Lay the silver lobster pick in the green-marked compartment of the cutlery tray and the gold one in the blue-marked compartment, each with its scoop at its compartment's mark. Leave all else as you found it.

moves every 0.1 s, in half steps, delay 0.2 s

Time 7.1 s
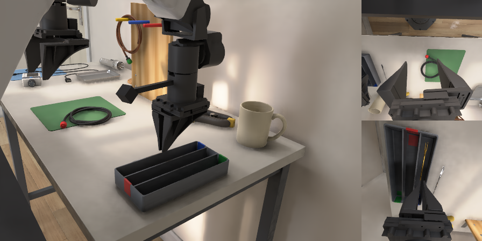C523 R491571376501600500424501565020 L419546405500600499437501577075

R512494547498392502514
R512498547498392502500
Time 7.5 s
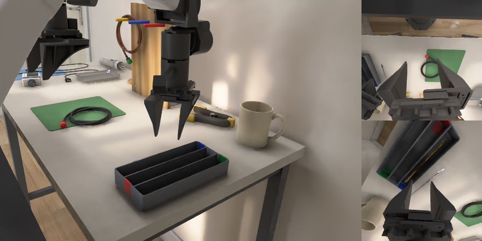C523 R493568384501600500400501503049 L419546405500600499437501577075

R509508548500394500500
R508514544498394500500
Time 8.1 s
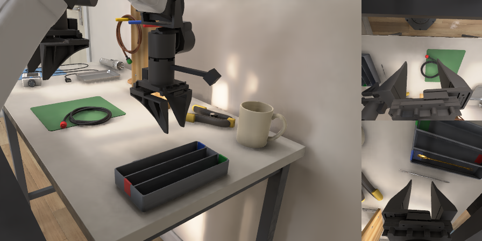C523 R496571397502600500447501415049 L419546405500600499437501577075

R501520506500450500500
R499514504500476500500
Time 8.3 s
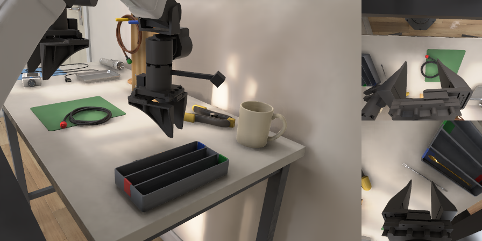C523 R497575398501600500475501403049 L419546405500600499437501577075

R500510502500490500500
R500504500
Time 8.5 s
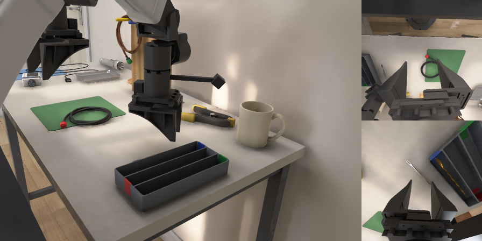C523 R497577399501600500488500401049 L419546405500600499437501577075

hold
hold
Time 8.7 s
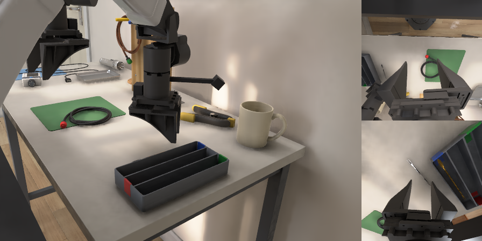C523 R497577399502600500490501400049 L419546405500600499437501577075

hold
R498522502
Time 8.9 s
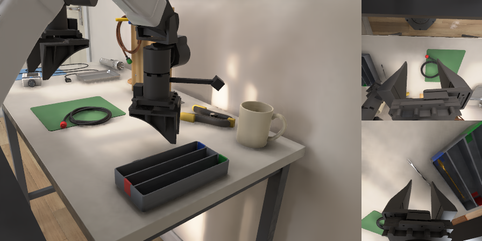C523 R496577399501600500490500400049 L419546405500600499437501577075

R498540502500498500500
R498542500
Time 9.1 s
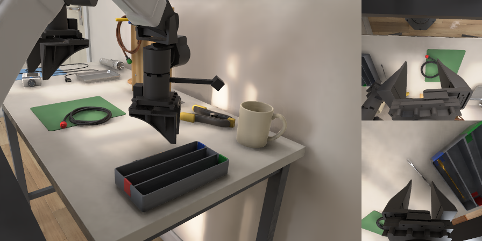C523 R496578399502600501490501401049 L419546405500600499437501577075

R500530502500500502478
R500518500
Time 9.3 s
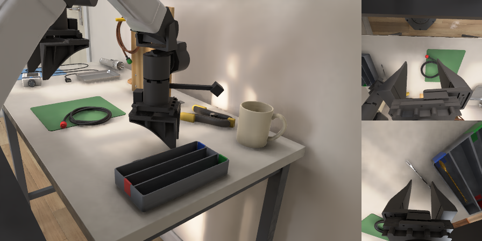C523 R496583399501600500491500400049 L419546405500600499437501577075

R500510502500498500464
R498508498
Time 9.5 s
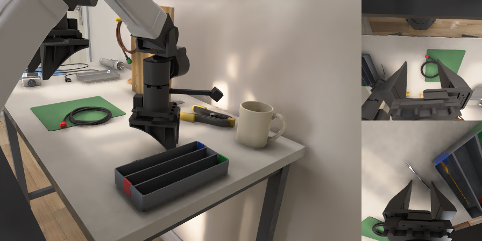C523 R496584399501600501491501400027 L419546405500600499437501577075

R499508496498500502489
hold
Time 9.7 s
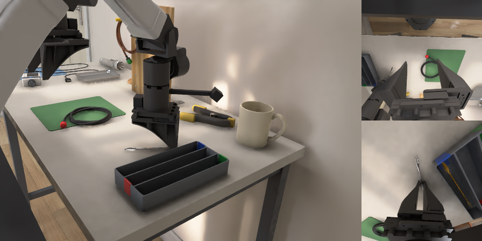C523 R496584399501600501491501400011 L419546405500600499437501577075

R498508498
hold
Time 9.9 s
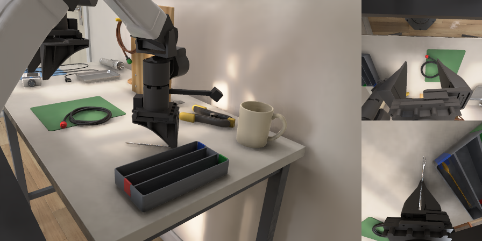C523 R496584399501600500491500400002 L419546405500600499437501577075

hold
R498494500
R498476500
R498450498500500500500
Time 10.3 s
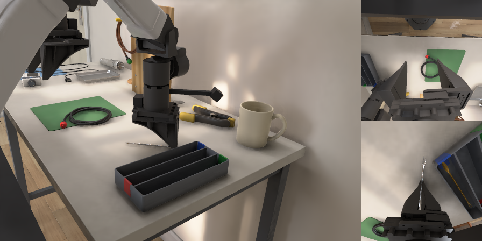C523 R496584399501600500491500400002 L419546405500600499437501577075

R498432498502502500500
R500432488502520500500
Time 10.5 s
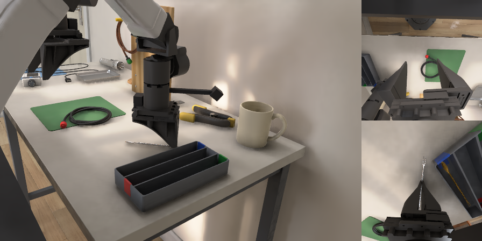C523 R496582399501600499491499400002 L419546405500600499437501577075

R500444476500542500500
R502462458500570500500
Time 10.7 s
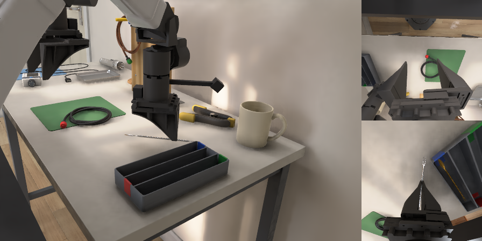C523 R496575399501600500489500401002 L419546405500600499437501577075

R502478443500592500500
R501488437502606500500
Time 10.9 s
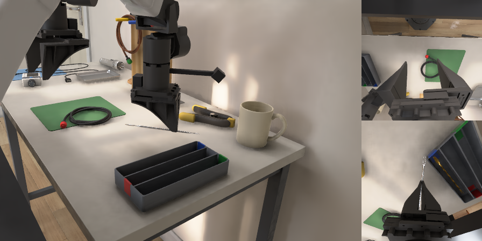C523 R496570396501600500474500403002 L419546405500600499437501577075

R502496435502608500500
R502500433500608500500
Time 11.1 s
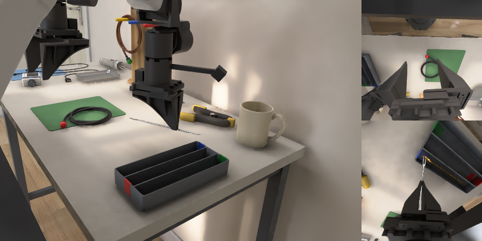C523 R497569391501600500445500416002 L419546405500600499437501577075

R502500433500608500500
R504500436500608500500
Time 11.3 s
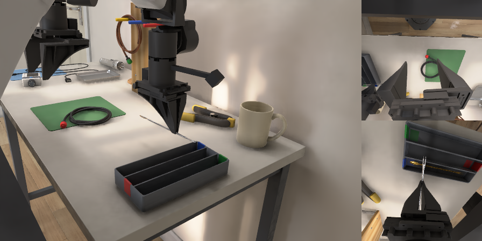C523 R497568384501600500420500441002 L419546405500600499437501577075

R504500436502608498500
R504500436502608498500
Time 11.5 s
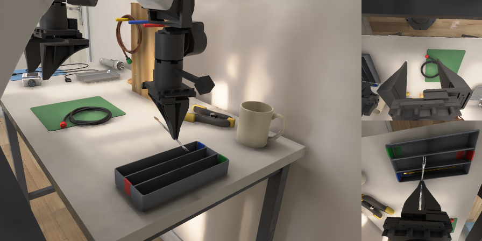C523 R497568378501600499404500472002 L419546405500600499437501577075

R504500436502606500500
R503502438500604500500
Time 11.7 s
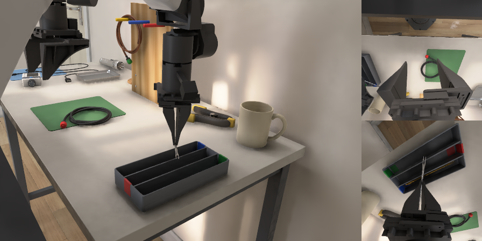C523 R497568372501600500400501507002 L419546405500600499437501577075

R502506443500596500500
R501510460500576500500
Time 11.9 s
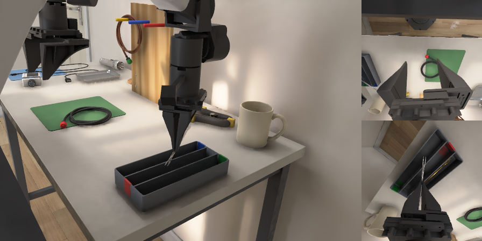C523 R498569366501600500408501540002 L419546405500600499437501577075

R502512476502550500500
R502510490
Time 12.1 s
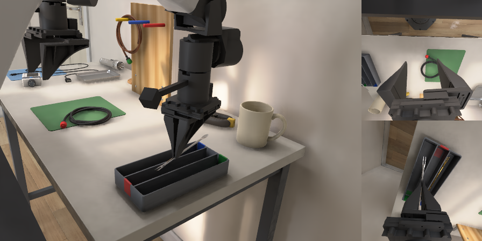C523 R498569361501600499425501566002 L419546405500600499437501577075

R501508496
R500504500500502500500
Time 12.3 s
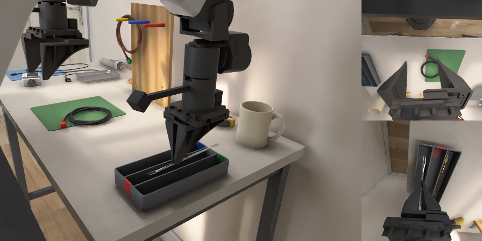C523 R498571359500600500435500576002 L419546405500600499437501577075

hold
hold
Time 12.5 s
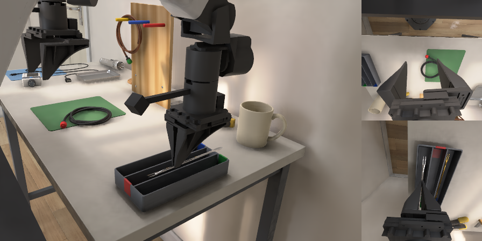C523 R498571358500600500435501576002 L419546405500600499437501577075

R496502497
R493502493
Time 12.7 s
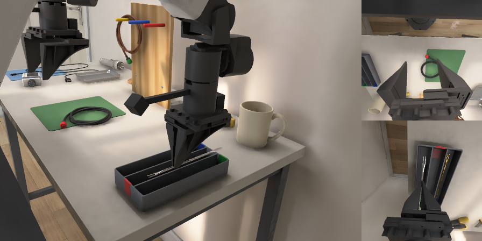C523 R498571359500600499436501577002 L419546405500600499437501577075

R491502492
R495506495
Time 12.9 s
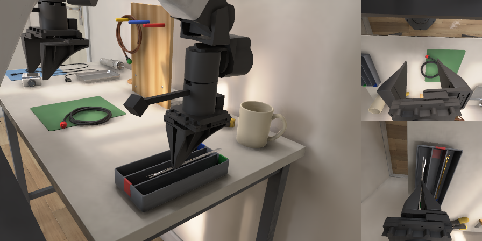C523 R497572358500600499436501577002 L419546405500600499437501577075

R499520496
R500534498
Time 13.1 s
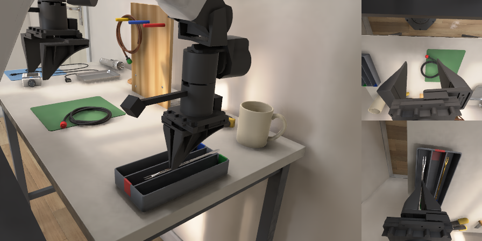C523 R497572357500600499436501577002 L419546405500600499437501577075

R500550498
R500554500
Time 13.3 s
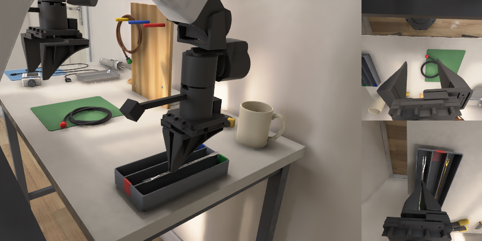C523 R497575357500600500436501577002 L419546405500600499437501577075

R498544500
R500530500500500500510
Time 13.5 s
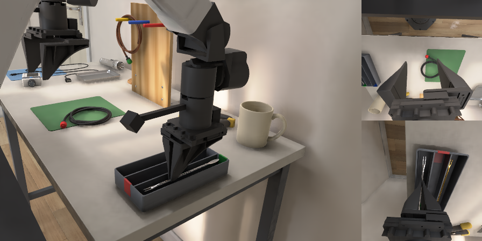C523 R497580357500600499437501578002 L419546405500600499437501577075

R500516500500500500506
hold
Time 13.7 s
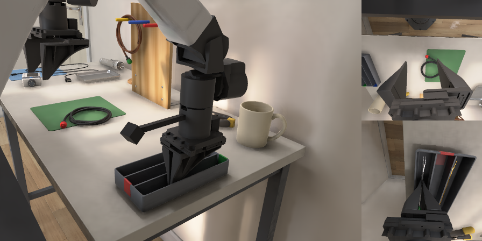C523 R497583357500600500435501576009 L419546405500600499437501577075

hold
hold
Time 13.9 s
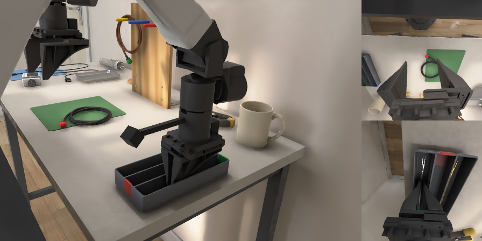C523 R497583357500600500436500577007 L419546405500600499437501577075

hold
R500490500
R500474500
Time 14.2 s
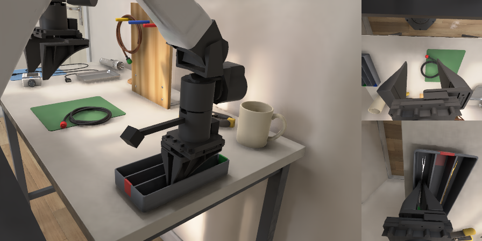C523 R497583357500600500436500577007 L419546405500600499437501577075

R502448500
R502428500
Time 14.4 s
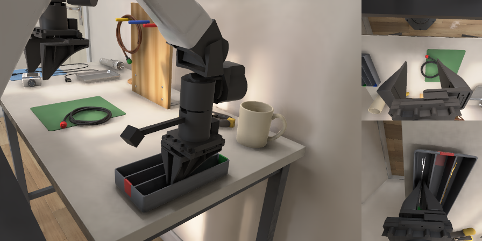C523 R497582357500600500436500577007 L419546405500600499437501577075

R502412500
R502406500500500500540
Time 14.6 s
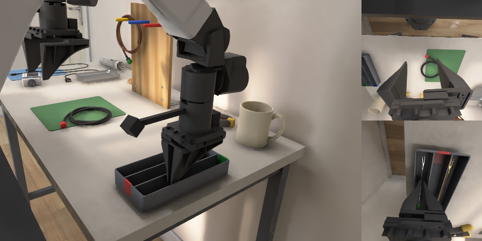C523 R497575357500600500436500577007 L419546405500600499437501577075

R500422500500500500540
R500444500500500500540
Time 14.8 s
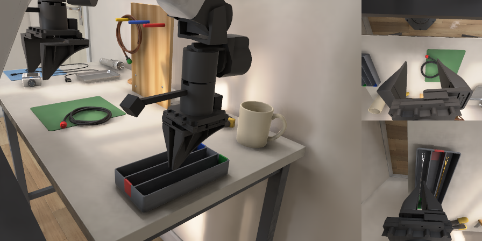C523 R497567357500600500436500577018 L419546405500600499437501577075

R500470498498500500535
hold
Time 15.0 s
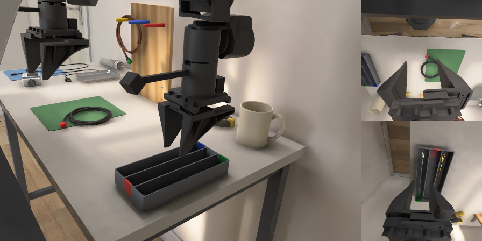C523 R497561357500600500436500577047 L419546405500600499437501577075

hold
hold
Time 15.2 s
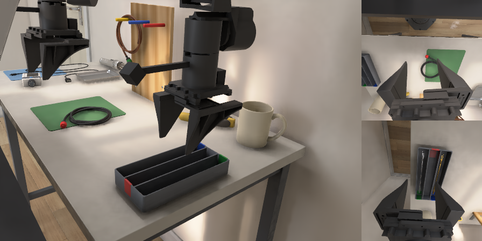C523 R497559357500600499436501577075 L419546405500600499437501577075

R500498500
hold
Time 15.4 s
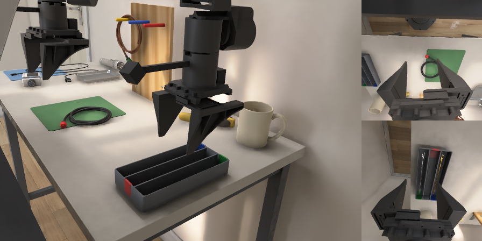C523 R497559357500600499436501577075 L419546405500600499437501577075

hold
hold
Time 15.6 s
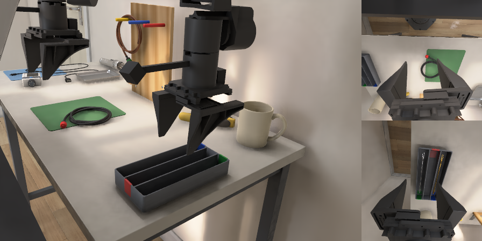C523 R497559357500600499436501577075 L419546405500600499437501577075

hold
hold
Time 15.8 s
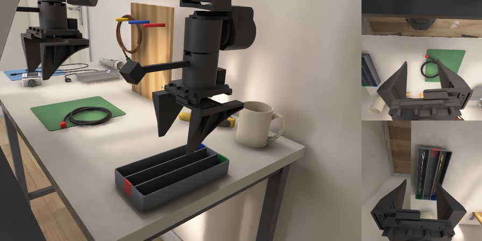C523 R497559357500600499436501577075 L419546405500600499437501577075

hold
hold
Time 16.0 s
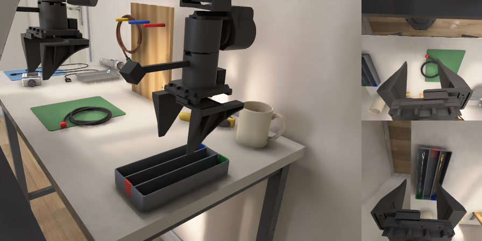C523 R497559357500600499436501577075 L419546405500600499437501577075

done
